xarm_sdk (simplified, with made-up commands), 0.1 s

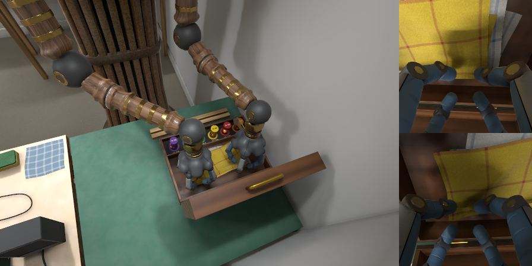R 610 139 61, 26 6 -97, 67 71 22, 45, tips 0 -33 179, 32 0 178, 0 32 179, -32 -1 179. L 610 342 66, 25 -6 -97, -68 70 -22, 46, tips 0 32 179, 33 0 178, 0 -33 178, -32 0 179. Camera 839 -25 922, -43 25 -87, 35 93 9
right.set_servo_cartesian([609.9, 138.5, 61.0, 167.2, 8.2, 134.5])
right.set_gripper_position(194)
right.move_thumb(0.0, -32.5, 178.9)
right.move_index(32.1, -0.2, 178.2)
right.move_middle(0.5, 31.7, 178.6)
right.move_ring(-31.7, -0.6, 178.8)
left.set_servo_cartesian([610.4, 342.1, 66.1, -167.4, 7.9, -134.4])
left.set_gripper_position(200)
left.move_thumb(0.0, 32.1, 178.7)
left.move_index(32.8, -0.2, 178.0)
left.move_middle(0.3, -33.4, 177.9)
left.move_ring(-31.7, 0.3, 179.1)

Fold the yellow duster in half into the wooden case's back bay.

right.set_servo_cartesian([596.0, 149.5, 85.2, 165.3, 6.0, 135.3])
right.set_gripper_position(173)
right.move_thumb(0.0, -30.1, 178.8)
right.move_index(30.0, -0.2, 179.2)
right.move_middle(-0.4, 29.6, 178.6)
right.move_ring(-31.0, -0.4, 178.7)
left.set_servo_cartesian([607.1, 342.7, 105.3, -167.4, 7.9, -134.4])
left.set_gripper_position(176)
left.move_thumb(0.0, 30.8, 179.2)
left.move_index(30.6, -0.2, 178.8)
left.move_middle(0.2, -30.3, 178.8)
left.move_ring(-30.6, 0.3, 179.3)
